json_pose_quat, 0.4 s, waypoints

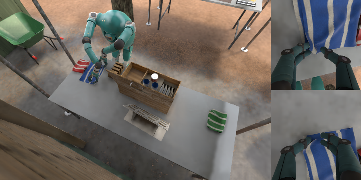R 660 2 35, 46 -30 -84, -5 -95 31, 24, tips 0 -21 145, 12 21 146, -12 20 146. L 402 -17 33, 17 -28 -95, -3 -96 28, 24, tips 0 21 146, 12 -20 146, -12 -20 147. Base. Camera 1235 861 1382, -43 -23 -87, -42 91 -3
{"right": {"position": [0.660, 0.002, 0.035], "rotation": [0.158, 0.958, 0.011, 0.240], "gripper": 0.024, "thumb": [0.000, -0.021, 0.145], "index": [0.012, 0.021, 0.146], "middle": [-0.012, 0.020, 0.146]}, "left": {"position": [0.402, -0.017, 0.033], "rotation": [0.141, 0.986, -0.004, 0.086], "gripper": 0.024, "thumb": [0.000, 0.021, 0.146], "index": [0.012, -0.020, 0.146], "middle": [-0.012, -0.020, 0.147]}, "base": [0.000, 0.000, 0.000]}

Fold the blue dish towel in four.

{"right": {"position": [0.658, 0.023, 0.069], "rotation": [0.123, 0.963, 0.020, 0.238]}, "left": {"position": [0.405, 0.007, 0.059], "rotation": [0.105, 0.991, -0.006, 0.082], "index": [0.012, -0.020, 0.147], "middle": [-0.012, -0.021, 0.147]}}
